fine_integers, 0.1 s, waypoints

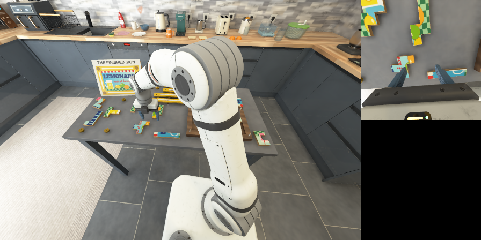R 409 395 83, 0 0 -100, 7 -100 0, 75. Base. Head 9 50. Camera -1 162 594, 63 10 -77, 15 -99 0
40892,39537,8318,31355,1060,43,7512,0,0,0,1539,8799

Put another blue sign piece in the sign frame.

39214,45093,7754,31384,938,-5,7512,-1,1,-1,1539,8799
